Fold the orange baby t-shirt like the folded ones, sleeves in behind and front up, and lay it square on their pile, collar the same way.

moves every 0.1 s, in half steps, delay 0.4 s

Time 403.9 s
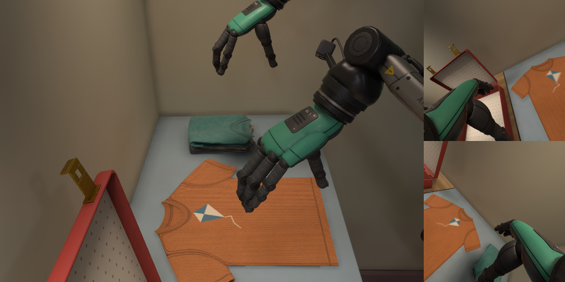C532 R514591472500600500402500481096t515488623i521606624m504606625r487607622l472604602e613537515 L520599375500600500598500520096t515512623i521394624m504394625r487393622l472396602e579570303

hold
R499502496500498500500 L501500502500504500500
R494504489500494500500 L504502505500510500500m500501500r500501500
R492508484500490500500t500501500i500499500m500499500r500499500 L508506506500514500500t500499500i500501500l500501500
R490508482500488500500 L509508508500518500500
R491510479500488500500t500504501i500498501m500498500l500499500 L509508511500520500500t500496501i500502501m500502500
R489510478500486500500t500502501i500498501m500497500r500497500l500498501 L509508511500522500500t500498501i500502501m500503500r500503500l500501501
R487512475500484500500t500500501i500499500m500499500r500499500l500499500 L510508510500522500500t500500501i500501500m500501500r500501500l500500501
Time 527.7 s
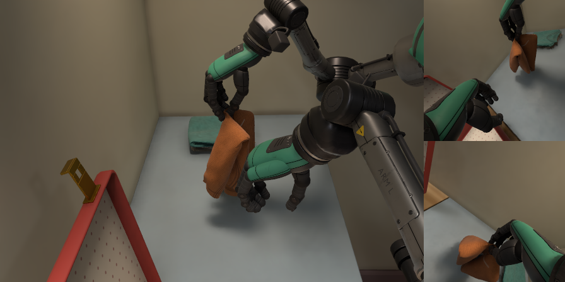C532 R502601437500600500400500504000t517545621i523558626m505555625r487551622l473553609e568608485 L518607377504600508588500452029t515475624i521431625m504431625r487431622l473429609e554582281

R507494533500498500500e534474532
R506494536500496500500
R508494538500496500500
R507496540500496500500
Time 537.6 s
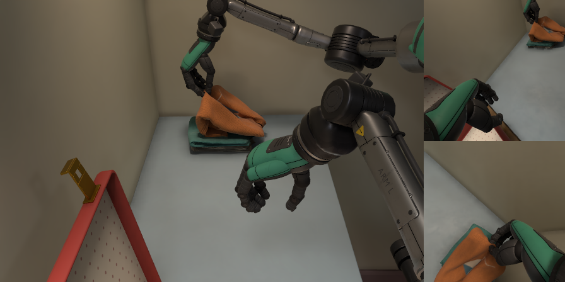C532 R490621505533594501406533498000t517545621i523558626m505555624r487551622l473553609e576594499 L518607377504600508588500452029t515475624i521431625m504431625r487431622l473429609e554581281

R493512501
R496506501502500499500
hold
hold
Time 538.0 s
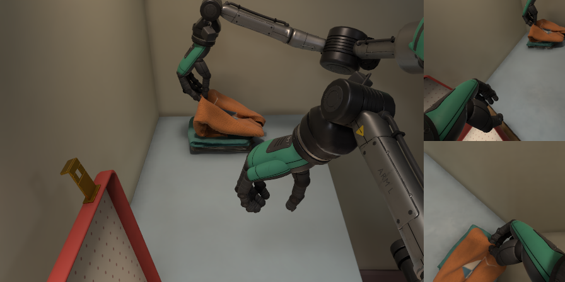C532 R488624505535594500406535499000t517545621i523558626m505555624r487551622l473553609e573595497 L518607377504600508588500452029t515475624i521431625m504431625r487431622l473429609e554581281

hold
R497502500
R492506499499502498500
R487508500
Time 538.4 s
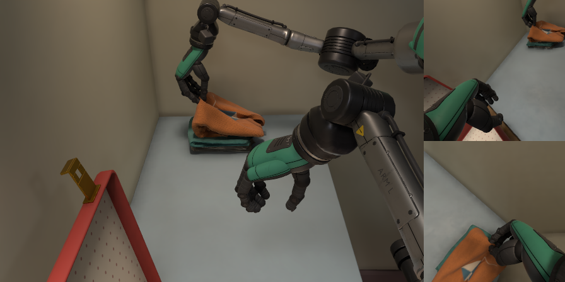C532 R487625505536593501407536499000t517545621i523558626m505555624r487551622l473553609e572595496 L518607377504600508588500452029t515475624i521431625m504431625r487431622l473429609e554581281

R487510500500502497500
R487512500
R487512500502502499500
R486514501499504498500
R486516501
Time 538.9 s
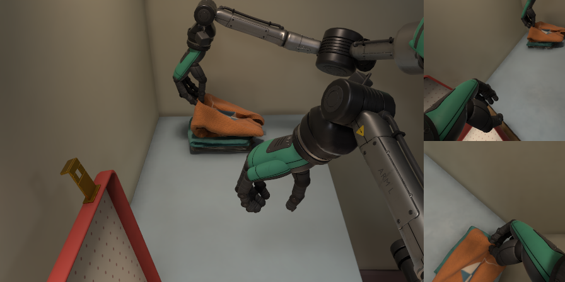C532 R485627505537593500407537500000t517545621i523558626m505555624r487551622l473553609e570595495 L518607377504600508588500452029t515475624i521431625m504431625r487431622l473429609e554581281

R486518501500502497500
R487518500502502499500
R486518499502504499500
R488520502
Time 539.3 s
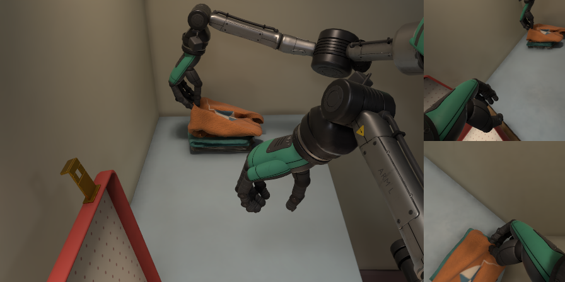C532 R482630505538592499408538502000t517545621i523558626m505555624r487551622l473553609e567594492 L518607377504600508588500452029t515475624i521431625m504431625r487431622l473429609e554581281

R487520500499502498500
R488520502499504498500
R491520502m500493497
R496518501
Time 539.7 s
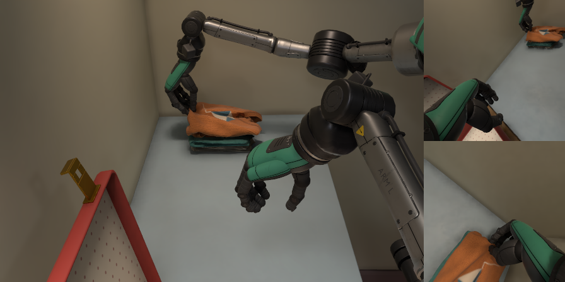C532 R480634505540592499408540504000t517545621i523558626m505555624r487551622l473553609e563594490 L518607377504600508588500452029t515475624i521431625m504431625r487431622l473429609e554581281

R497516500
R497514500
R497514500
R497512500
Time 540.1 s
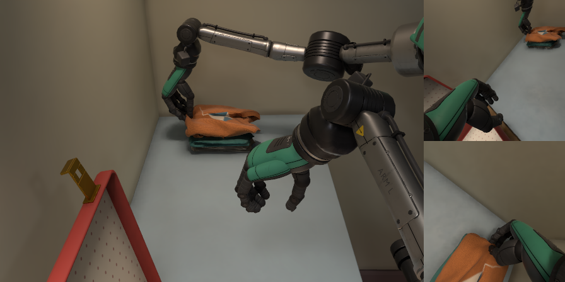C532 R478638506541591497409541505000t517545621i523558626m504555624r487551622l473553609e560594487 L518607377504600508588500452029t515475624i521431625m504431625r487431622l473429609e554581281

R499510498
R500508500
hold
hold
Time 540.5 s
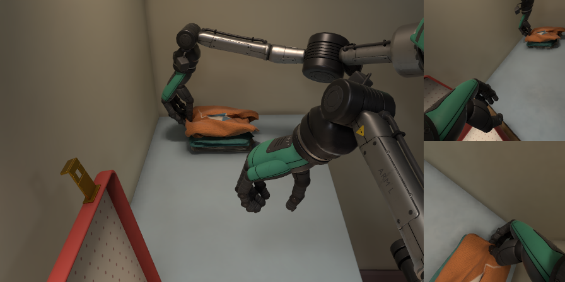C532 R477641506540591497409541505000t517545621i523558626m504554624r487551622l473553609e560594486 L518607377504600508588500452029t515475624i521431625m504431625r487431622l473429609e554581281

hold
R497500500501500504500t501520490i497482493m500494497
R492500499501500507500t499508497i498489496m500498499r500503500l500504500
R492500499500500510500t498495502i499497499m500503501r500507500l500505500
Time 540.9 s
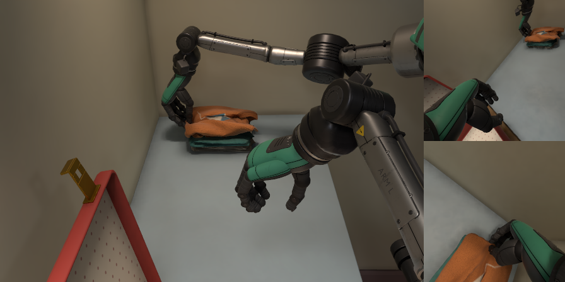C532 R477643506540591498409540505000t517545621i523558626m504554624r487551622l473553609e560595486 L518607377504600508588500452029t515475624i521431625m504431625r487431622l473429609e554581281

R492500499500500510500t498490503i500500499m500505501r500508500l500505500
R493500501502500512500t499487503i499503500m500506501r500507500l500506500
R493500501502502512500i500502500m500503500r500503500
R494498499500502510500t500493500i500504500m500504500r500504500l500506500
R496498498499500511500t500499500i500501500m500501500r500502500l500503500
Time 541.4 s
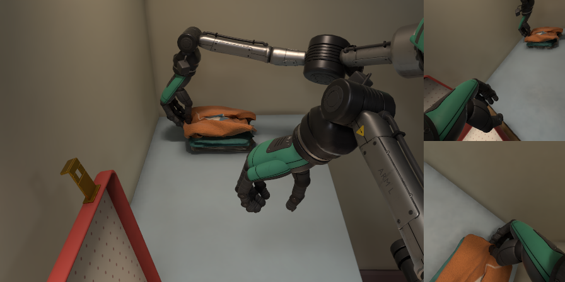C532 R475643506536593498407536505000t516544622i521558626m504555625r487554622l473556609e561596486 L518607377504600508588500452029t515475624i521431625m504431625r487431622l473429609e554581281

R497500500499500511500t500497500i500504500m500504500r500504500l500505500
R500500500500500510500t500499500i500502500m500502500l500503500
R500496500500500510500t500497500i500504500m500504500r500504500l500504500
R500492500502500509500t500499500i500502500m500502500r500501500l500501500
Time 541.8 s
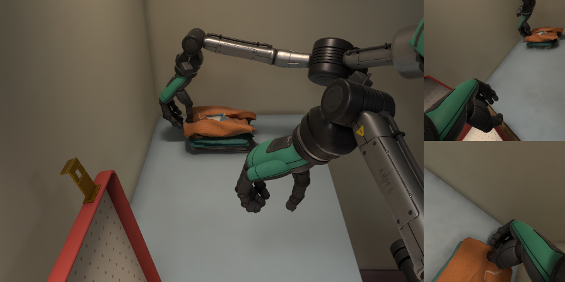C532 R474643505529596498405529506015t515531625i521561625m504561625r487561622l472562609e564598488 L518607377504600508588500452029t515475624i521431625m504431625r487431622l473429609e554581281

R503486500501500507500t500498500i500502500m500502500r500502500l500502500
R503480500499500506500
R501472502499500506500i500502500m500502500r500502500l500502500
R500470500499500506500t500499500
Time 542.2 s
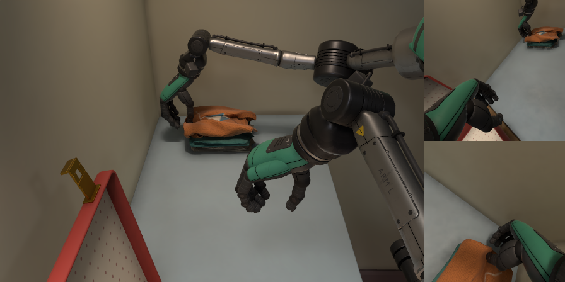C532 R473643505521598499403521506021t515529625i521564625m504565625r487565622l472567609e568600490 L518607377504600508588500452029t515475624i521431625m504431625r487431622l473429609e554581281

R502472499499498506500l500501500
R504474499499494506500
R507476499499488506500
R510480497499484506500e517494514
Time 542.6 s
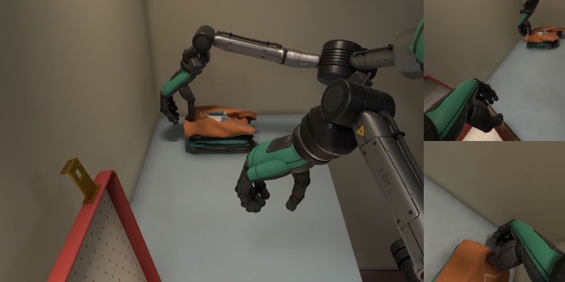C532 R473639505517599499402517506025t515527625i521567625m504567625r487567622l472569609e570601492 L518607377504600508588500452029t515475624i521431625m504431625r487431622l473429609e554581281

R516482494499482506500
R523480494499482506500
R529482491499480506500
R534482490498480507500
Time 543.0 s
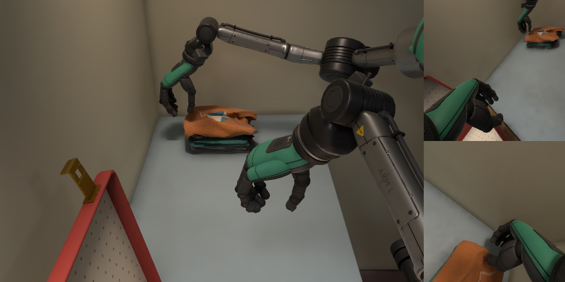C532 R473633505513599499401513502027t515526625i521568625m504568625r487568622l472570609e572600494 L518607377504600508588500452029t515475624i521431625m504431625r487431622l473429609e554581281

R538482492498482507500
R542484491499482506500
R547486487498480504500
R550486485498480504500
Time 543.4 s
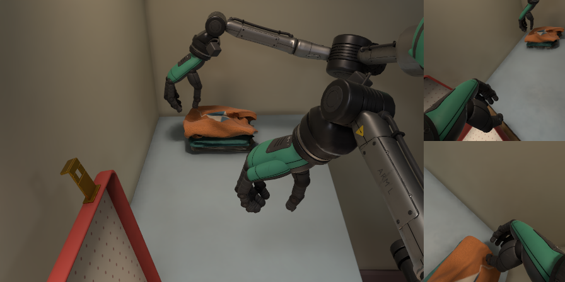C532 R478630504508600501401508488027t515526625i521568625m504568625r487568622l472570609e578599498 L518607377505600508588500452029t515475624i521431625m504431625r487431622l473429609e554582281

R553486485498482504500
R551488486498482504500
R534492490e536486512
R513498497498496501500
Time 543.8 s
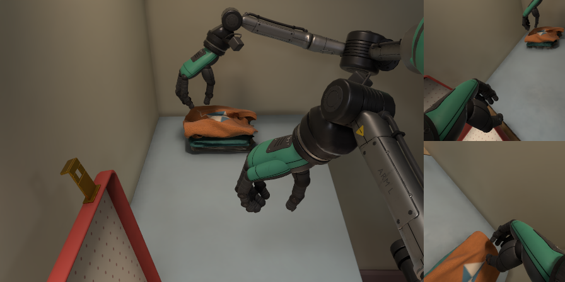C532 R486627502503600501403504475027t515526625i521568625m504568625r487568622l472570609e588599502 L518607377505600508588500452029t515475624i521431625m504431625r487431622l473429609e554582281

hold
hold
R505500503500514500500t500499500r500501500l500501500
R511498504501528502500i500501500m500501500
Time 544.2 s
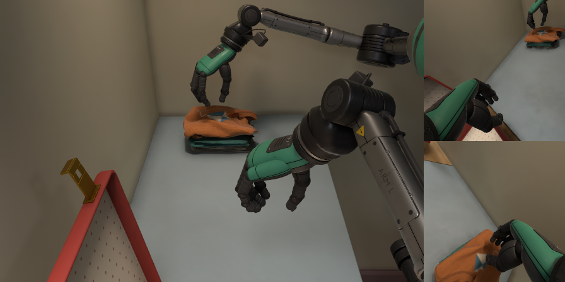C532 R495624499500600500407500463027t515526625i521568625m504568625r487568622l472570609e598596506 L518607377504600508588500452029t515475624i521431625m504431625r487431622l473429609e554581281

R515498503503534503500
R515498503503536503500t500499500i500501500m500501500r500501500l500501500
R514500504501536502500
R512502505501536502500t500498500i500501500m500501500l500501500
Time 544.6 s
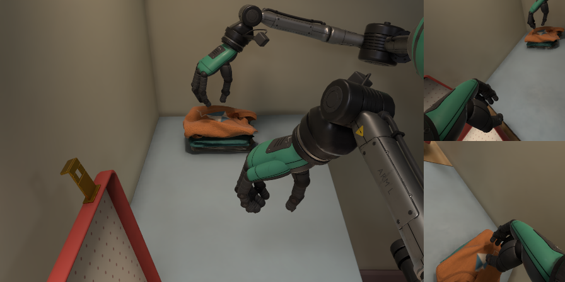C532 R496624499500600500406500467027t515526625i521568625m504568625r487568622l472570609e599595506 L518607377505600508588500452029t515475624i521431625m504431625r487431622l473429609e554581281

R512502505503534503500
R511500504503534503500i500501500r500501500l500501500
R513500503501534502500
R513500503501534502500m500501500
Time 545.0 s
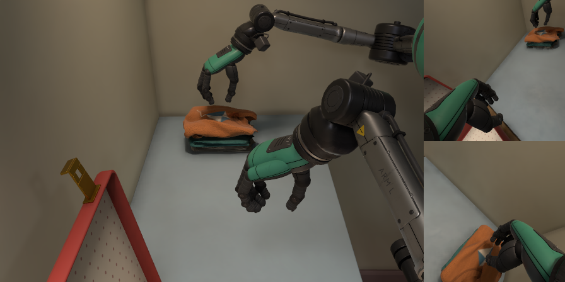C532 R499624500498600502400498492029t515525625i521569625m504569625r487570622l472571609e605596507 L518607377504600508588500452029t515475624i521431625m504431625r487431622l473429609e554581281

R511500504503536503500
R511502504503536503500t501499500i500501500r500501500l500501500
R510502502501534502500e500496503
R510502502501534502500t500499500i500501500m500501500
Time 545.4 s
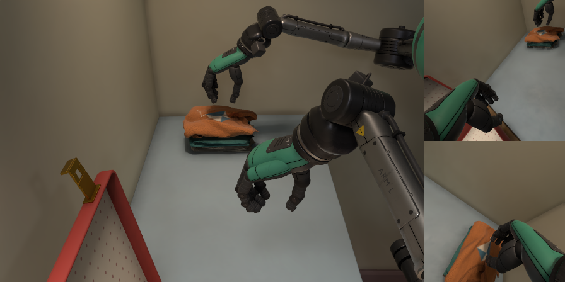C532 R501625501497600503402496517031t514524625i521570625m504570625r487570622l472572609e608599506 L518607377504600508588500452029t515475624i521431625m504431625r487431622l473429609e554581281

R510502502501534502500
R510500502503534503500t500499500i500501500r500501500l500501500
R508500504503534503500
R507502502501534502500m500501500
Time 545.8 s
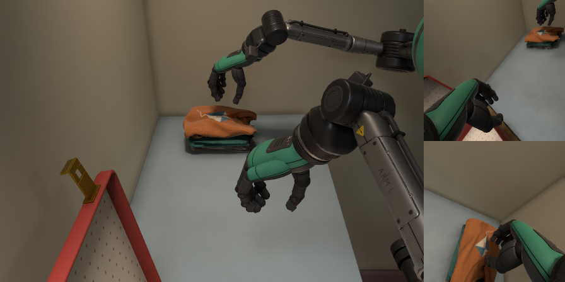C532 R503625502496600505409494541033t515523625i521571625m504571625r487571622l472573609e609600505 L518607377504600508588500452029t515475624i521431625m504431625r487431622l473429609e554581281

R507502502501536502500
R507502502501536502500t500499500i500501500r500501500l500501500
R507502502501534502500
R507504502501534502500t500499500m500501500l500501500
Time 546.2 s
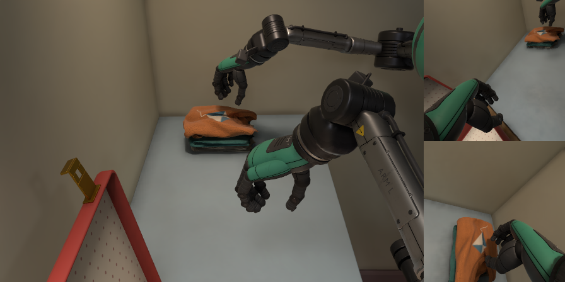C532 R505625503495600508423491563035t515522625i521572625m504571626r487572622l472574609e607600506 L518607377504600508588500452029t515475624i521431625m504431625r487431622l473429609e554581281

R506504501501534502500t500499500
R506504501501534502500t500499500i500501500r500501500l500501500
R503504500501536502500
R503504500501536502500t500499500m500501500
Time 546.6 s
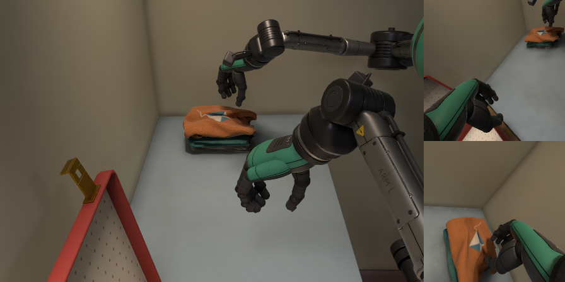C532 R507626503496599510441490580036t515522625i521572626m504572626r487573622l472575609e603599505 L518607377504600508588500452029t515475624i521431625m504431625r487431622l473429609e554581281

R503504500501534502500
R502504499503534503500t500499500i500501500r500501500l501501500e468504490
R498502494503532503500e467452514
R497502497501530502500l500501500e470412530
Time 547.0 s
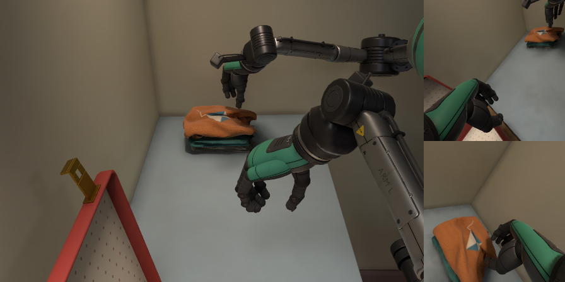C532 R508627504497599512464488592038t515521625i521573626m504573626r487574622l472575609e597603503 L518607377504600508588500452029t515475624i521431625m504431625r487431622l473429609e554581281

R504504505501524502500e482428522
R505508506500514500500
R503514500
R500516500500500500500
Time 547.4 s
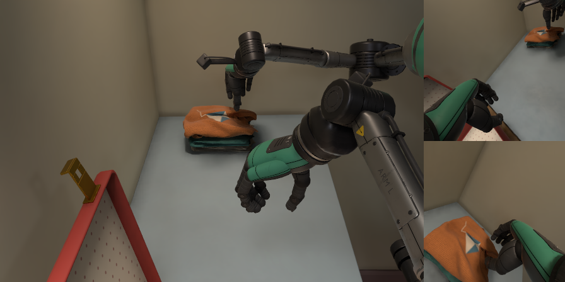C532 R508628503498599514488486598040t515520625i521574626m504574626r487575622l473576609e590602502 L518607377504600508588500452029t515475624i521431625m504431625r487431622l473429609e554582281

R500520500
R500522500
R502522499502500499500
R502520499
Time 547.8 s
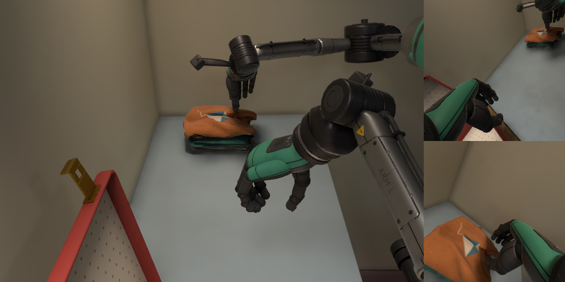C532 R508629504500599515500485599040t515520625i521574626m504574626r487575622l472577609e587593504 L518607377504600508588500452029t515475624i521431625m504431625r487431622l473429609e554581281

R500518500
R500516500t500499500i500501500m500501500r500501500l500501500
R500512500
R500508500498500501500t500498500
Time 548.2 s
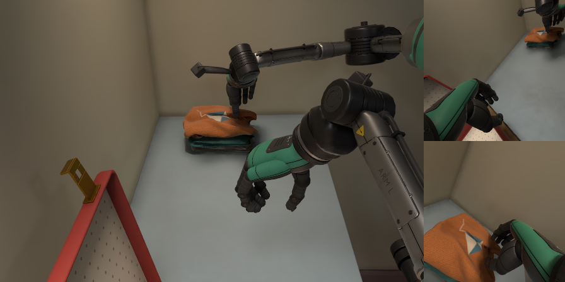C532 R508634504500599516499484599040t515520625i521574626m504574626r487575622l472577609e588594504 L518607377504600508588500452029t515475624i521431625m504431625r487431622l473429609e554581281

R500504500496500501500t500498500i500502500m500502500r500502500l500502500
R500502503494500499500i500501500m500501500r500501500l500501500
R501502504494500499500t500497500i500502500m500503500r500503500l500503500
R501502504494500499500t500498500i500501500m500501500r500501500l500501500e505488506
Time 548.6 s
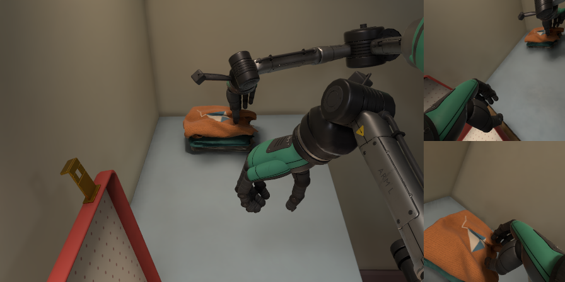C532 R508637504500599516499484599041t515519625i521575626m504575626r487576622l472577609e588596503 L518607377504600508588500452029t515475624i521431625m504431625r487431622l473429609e554581281

R501502504494500499500t501497500i500503500m500503500r500503500l500503500
R499500506494500499500t501499500i500501500m500501500r500501500l500501500
R499500506493500501500t500496500i500504500m500503500r500503500l500504500
R499500506493500501500t500498500i500501500m500501500r501501500l500501500
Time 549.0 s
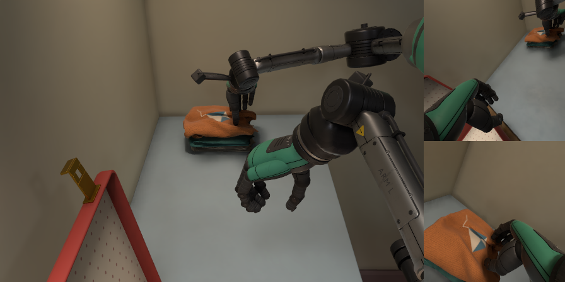C532 R508638504500599512499488599045t514517625i521577626m504577626r487577622l472579609e588595504 L518607377504600508588500452029t515475624i521431625m504431625r487431622l473429609e554581281

R499502506t500496500i500504500m500504500r501504500l500504500
R499502506496500501500t500499500i500501500m500502500r500502500l501501500
R502502506494500499500t500496500i500504500m500504500r500504500l501504500
R502502506494500499500t500498500i500502500m500502500r500502500l500501500
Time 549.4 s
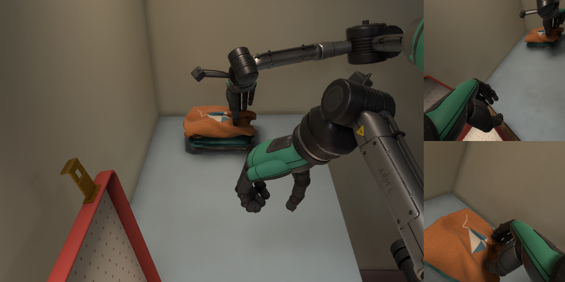C532 R508639505500600508499492600050t515515625i521579626m504579626r487580622l472582609e589593505 L518607377504600508588500452029t515475624i521431625m504431625r487431622l473429609e554581281

R501502507496500501500t500495500i500505500m500504500r500504500l500504500
R499502506496500501500t500498500i500502500m500502500r500502500l500501500
R499500506496500501500t500496500i500504500m500504500r500504500l501501500
R500500503494500499500l500502499
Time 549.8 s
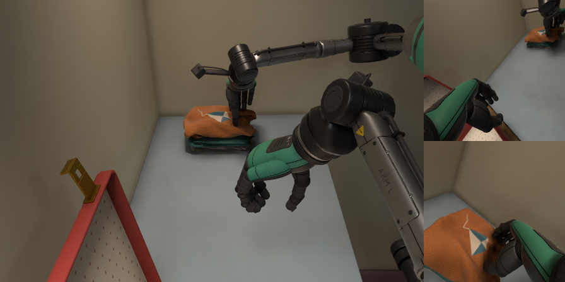C532 R508639506500600504499496600056t515511625i521582626m504583626r488583622l473586609e590593505 L518607377504600508588500452029t515475624i521431625m504431625r487431622l473429609e554581281

R500500503t500496500i500504500m500504500r500504500l500504499
R501500502497500500500
R501498502
R500496500
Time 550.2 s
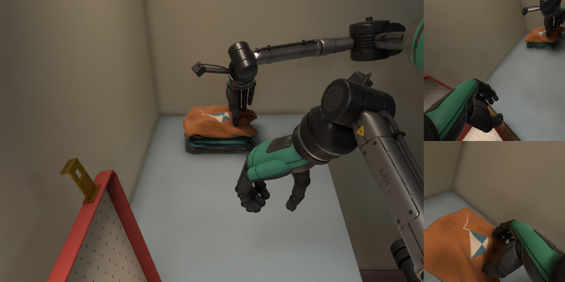C532 R508640507500600501499499600064t515507625i521586626m504586626r488587622l473588609e591592506 L518607377504600508588500452029t515475624i521431625m504431625r487431622l473429609e554581281

R500492500
R500488500
R500484500
R500480500
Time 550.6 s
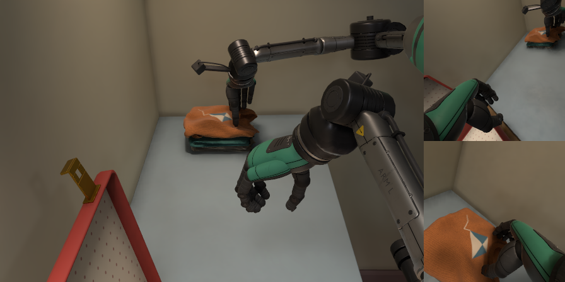C532 R508640508500600498500502600071t515504625i521590626m504590626r488591622l472592608e591592506 L518607377504600508588500452029t515475624i521431625m504431625r487431622l473429609e554581281

R502478499
R502476499503500500500
R500474500
R500472500
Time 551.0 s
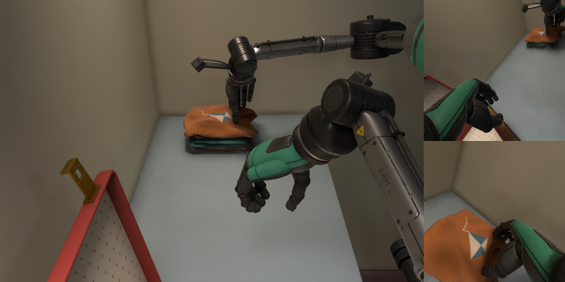C532 R508638508500600498499502600072t515504625i521590626m504590626r488591622l472592608e591591506 L518607377504600508588500452029t515475624i521431625m504431625r487431622l473429609e554581281

R500470500
R500470500
R502480499
hold
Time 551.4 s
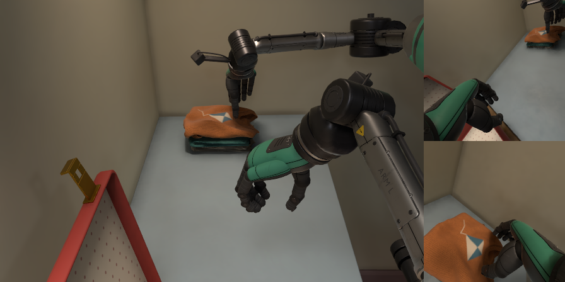C532 R508633507500600500499500600072t515504625i521590626m504590626r488591622l472592608e591590506 L518607377504600508588500452029t515475624i521431625m504431625r487431622l473429609e554581281

R500498500
hold
R501498502500498500500t500499500
R500498500500494500500
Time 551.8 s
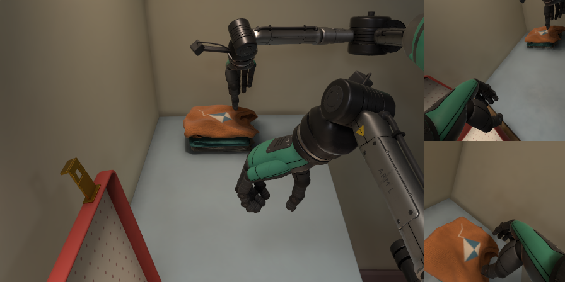C532 R508627507500600500499500600072t515504625i521590626m504590626r488591622l472592608e590589506 L518607377504600508588500452029t515475624i521431625m504431625r487431622l473429609e554581281

R500496500500488500500t500499500i500501500m500501500r500501500l500501500
R500494500500482500500
R501492502500480500500t500498500i500502500m500502500r500502500l500502499
R501490502500478500500l500502499
R500490500501476502500t500498500i499502500m501502500r500502500l500503499
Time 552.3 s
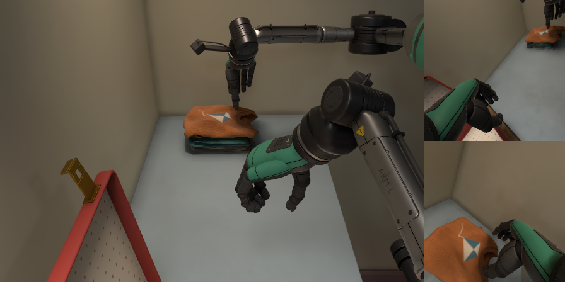C532 R508627507500600500496500600073t515503625i521590626m504590626r488591622l472592608e590589507 L518607377504600508588500452029t515475624i521431625m504431625r487431622l473429609e554581281

R500492500501474502500
R501492502500472500500t500498500i500502500m500502500r500502500l499504499
R501490502500470500500
R500490500500468500500t500498500i500502500m500502500r500502500l500502499
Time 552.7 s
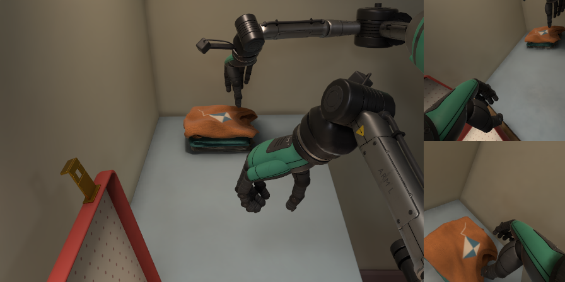C532 R508625508500600500481500598076t515501625i521592626m504592626r488593622l473592608e594585508 L518607377504600508588500452029t515475624i521431625m504431625r487431622l473429609e554581281

R500494500500468500500
R501494502500468500500t500498500i500502500m500502500r500502500l500503499
R503496500500466500500
R503498500501464502500i500501500m500502500r500502500l499503499
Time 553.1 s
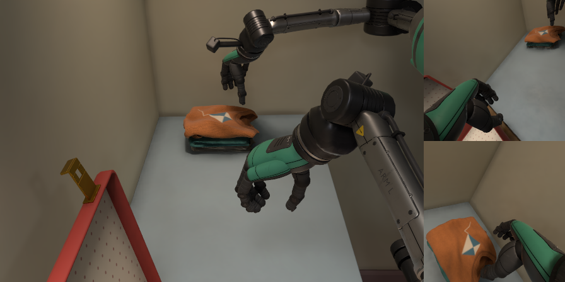C532 R508624508500600500461500592080t515499625i521594626m504594626r487595622l472594607e600578511 L518607377504600508588500452029t515475624i521431625m504431625r487431622l473429609e554581281

R506500501500464503500
R508498501500466503500t501499500i500501500m500502500r500502500l500502499
R511498501501466502500
R513500503501466502500t500498500i500502500m500502500
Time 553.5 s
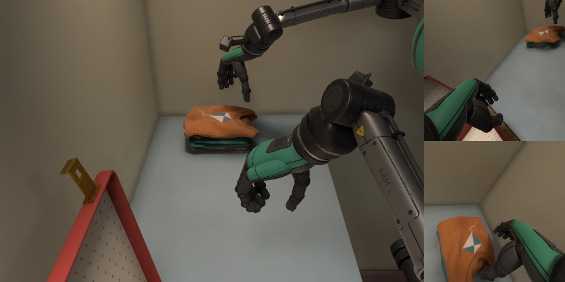C532 R509623508500600500440500580085t514497625i521597626m504596626r487597622l472597606e605567511 L518607377504600508588500452029t515475624i521431625m504431625r487431622l473429609e554581281

R513500503500466503500
R515500503500468503500r500501500l500502499
R518500503501468502500
R518502503501470502500t500499500i500501500m500501500r500502500
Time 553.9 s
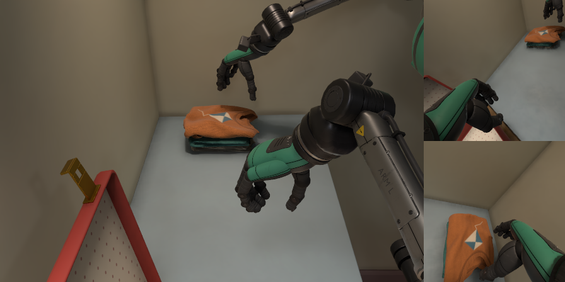C532 R510623508499600501422498562088t515496625i521598626m504598626r487599622l472598606e611555510 L518607377504600508588500452029t515475624i521431625m504431625r487431622l473429609e554581281

R517502502501472502500
R517502502501474502500t500499500i500501500m500501500l500502499
R515502503501476502500
R514502504498478501500t500499500m500501500r500501500
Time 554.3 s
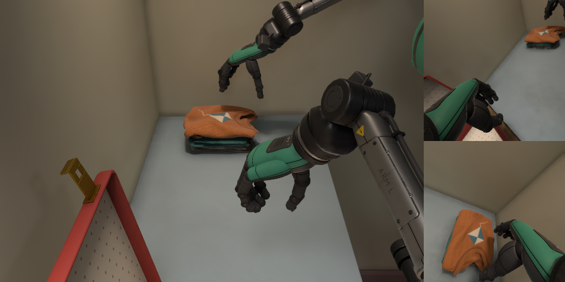C532 R514623509497600501409497542090t515494625i521599626m504599626r487600622l473599605e617547508 L518607377504600508588500452029t515475624i521431625m504431625r487431622l473429609e554581281

R513502503498482501500
R513502503500484500500
R508502501500490500500
R503500500500496500500
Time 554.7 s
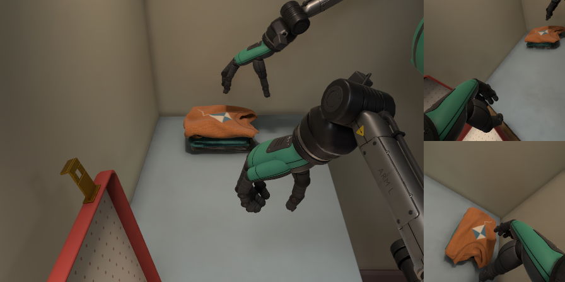C532 R517624510495600501403495524093t515493625i521601626m504600626r487601622l473601604e620543506 L518607377504600508588500452029t515475624i521431625m504431625r487431622l473429609e554581281

hold
hold
Rt504502501i500502499
Rt530520501i501511496m500508499r500503499l499500500
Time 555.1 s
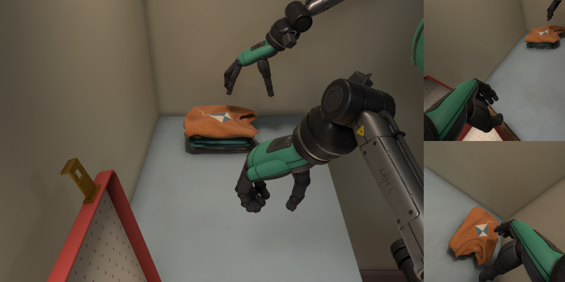C532 R519624510495600501401495515094t515492624i521601626m504601626r487602622l472601604e622542505 L518607377504600508588500452029t515475624i521431625m504431625r487431622l473429609e554581281

Rt554549489i503528486m500525495r499512497l497504498
Rt552574470i505534478m500535490r497526490l494510494
Rt519583454i504528477m500539480r496534481l491516488
Rt486565460m500522486l492515487
Rt477535479i501507493m500510491l494514485
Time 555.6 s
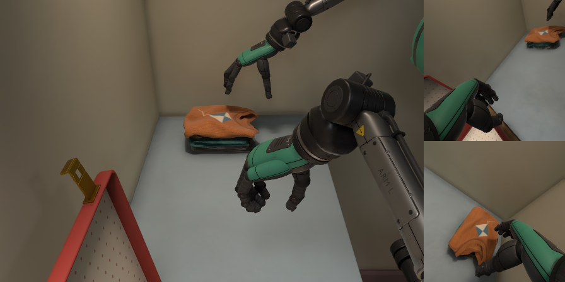C532 R519624510495600501401495515089t535504626i522609623m504606625r487604621l472601604e622542505 L518607377504600508588500452029t515475624i521431625m504431625r487431622l473429609e554581281

Rt486512494m501506494r499507493l497507492
Rt493504499l498503496
R497502500501500502500m500503497
R489510496501498507500l499502497
